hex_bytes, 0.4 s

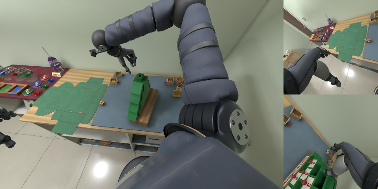R -61 331 485, 43 90 -11, 24 1 97, 62, tips 15 8 124, 24 85 125, 6 85 126, -10 41 66, -22 39 59. L -407 290 108, 0 100 0, 67 0 -74, 96, tips 15 12 123, 21 -106 124, 4 -106 125, -13 -107 122, -28 -104 102. Base. Head -42 50. Camera 621, 0 77 64, 100 0 0

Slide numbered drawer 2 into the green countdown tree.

3FBB4D8567428F564C5B6800800800800800800800800800800800800800800800800800800800800800000800800800800800800800800800800800800800800800800800800800800
